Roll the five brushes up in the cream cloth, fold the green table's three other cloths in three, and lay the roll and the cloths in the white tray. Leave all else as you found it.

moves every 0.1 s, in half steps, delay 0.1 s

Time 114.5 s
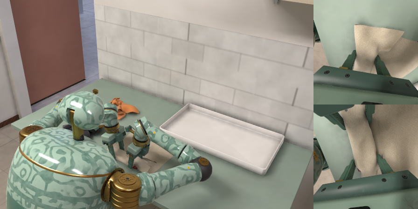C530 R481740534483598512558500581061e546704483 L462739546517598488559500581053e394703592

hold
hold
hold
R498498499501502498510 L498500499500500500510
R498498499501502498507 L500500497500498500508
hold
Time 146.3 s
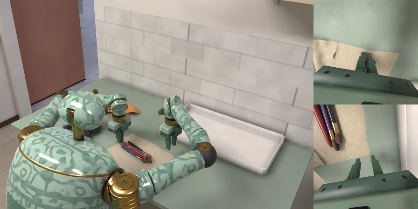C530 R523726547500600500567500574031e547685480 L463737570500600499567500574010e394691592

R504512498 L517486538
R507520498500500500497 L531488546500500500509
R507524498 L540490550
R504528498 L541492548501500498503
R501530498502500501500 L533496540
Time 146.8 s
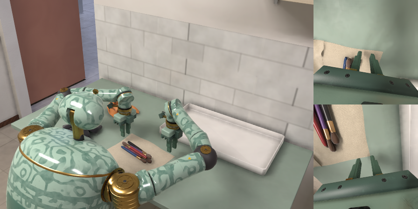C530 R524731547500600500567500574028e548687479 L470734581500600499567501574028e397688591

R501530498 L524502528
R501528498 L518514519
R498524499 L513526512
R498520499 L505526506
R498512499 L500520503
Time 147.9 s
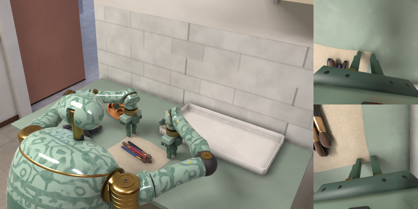C530 R524740547500600500567500574028e549694478 L476740588501600500567500574028e402690590

R498504499 L498504499
R501504498
R501504498 L500502500
L500504500
R498504499500500500495 L498506499502500501495
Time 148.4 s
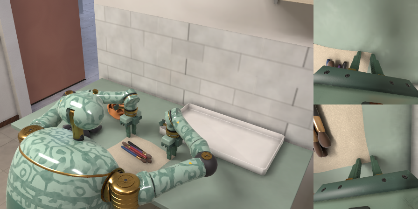C530 R524741547500600501567500574028e549694478 L476741588501600499567500574028e402691590

hold
R497504498498500499495 L498506499500500500494
L498504499
R498504496500500500496 L497504498500500500495
R498504496
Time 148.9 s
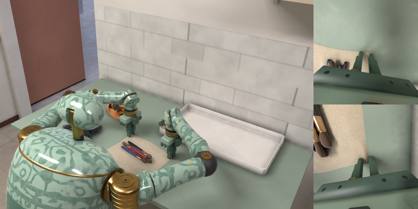C530 R524741547500600500567500574014e549694478 L475741588501600500567500574014e402691590

R498504496500500500496 L498504499500500500496
L497504498
R498504496500500500497 L497504498499500502497
hold
R500504497500500500495 L500504497500500500495
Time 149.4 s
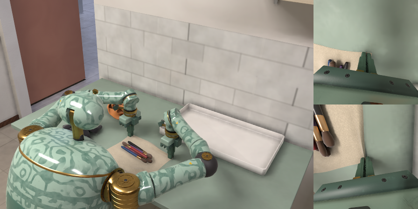C530 R523741546500600501567499574003e549694478 L475741587501600499567500574003e402691590

R497504498 L498504496
hold
hold
hold
R500504497
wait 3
L498496499
L497492498500498503510
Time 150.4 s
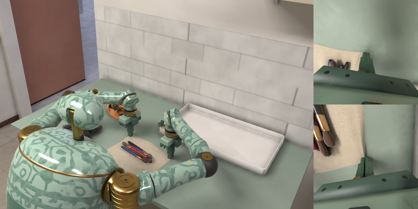C530 R523741546500600501567499574002e549694477 L475741587501600500567500574000e401691590

L498492496500498503509
L498496496500500503509
L498498496
L498498496500500500509
hold
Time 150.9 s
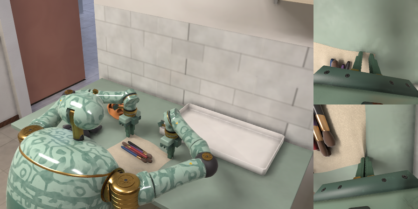C530 R523741546500600501567499574002e549694477 L474740586499600500567501574029e402690590

L498500499
L501504498
L501506498
L500504500
hold
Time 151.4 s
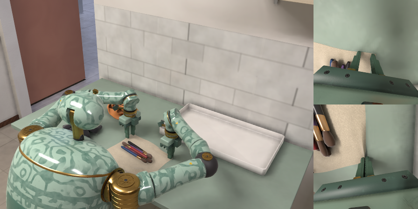C530 R523741546500600501567499574002e549694477 L474741586499600500567501574029e402690590

L498500499
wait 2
L500502500
L500504500
L498506499
hold
L500506500500500500497
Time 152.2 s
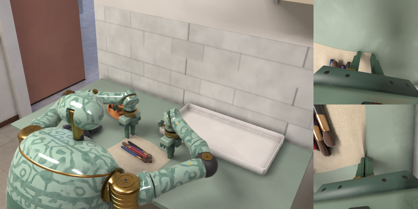C530 R523741546500600501567499574002e549694477 L474741586500600500567500574029e402691590

L500506500500500500494
L498506499
L497506498499500502495
hold
L497504498500500503495
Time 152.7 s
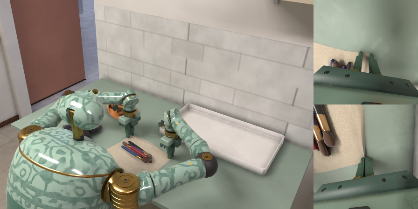C530 R523741546500600501567499574002e549694477 L474741586500600500567500574018e401691590

hold
L497506498500500500496
hold
L497506498499500502497
hold
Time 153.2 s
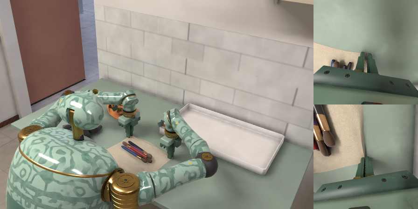C530 R523741546500600501567499574002e549694477 L474741585500600500567500574003e401691591

L498506496500500500495
hold
L497504498
L498506499500500503500
L498506499
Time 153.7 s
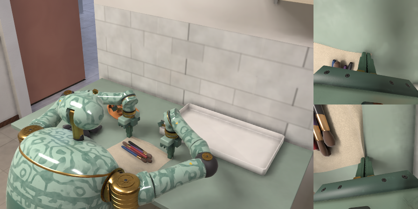C530 R523741546500600501567499574002e549694477 L474741585500600500567500574001e401691591

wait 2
R498498499 L498502499
R498492499 L498496499500500500500
R498482496501500498500 L497490498502500497500
R495472494504500495500 L495482496504500495500
R493470492505502494500 L495480494506500495500
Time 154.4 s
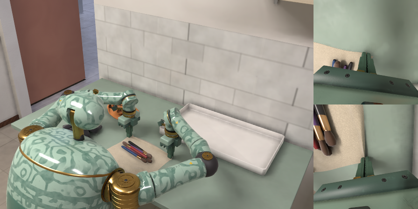C530 R523739545500600501567499574002e549693477 L473740585501600501567499574001e400690591

R492472491505502494500 L493480492508500493500
R488470486508500493500 L492480491509500492500
R483468480510500490500 L490478487510500490500
R480472477512500487500 L486482485513500490500
R478478476515500486500 L486486485514500488500
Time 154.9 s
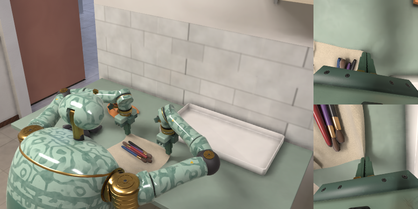C530 R520731542508599508567489573002e550689474 L471735583508599509566488574001e396688592

R476488475515500486500 L486492485516500485500
R476496472516500485500 L486496482518500483500
R476502472518498483500 L484498481518500483500
R476506475518498483500 L483500482519500484500
R478508476516500485500 L485502484518502486500
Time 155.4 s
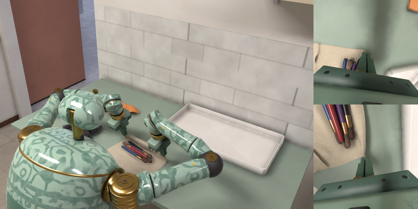C530 R514728535522595524564468570002e552688470 L468733578522595524563468571001e388689593

R480512477515500486500 L486504485515500486500
R481516478512500487500 L488506486514500488500
R483520480511500488500 L488508489513500490500
R488520486509500492500 L492508491509500492500
R492516491505500496500 L495508494505500496500
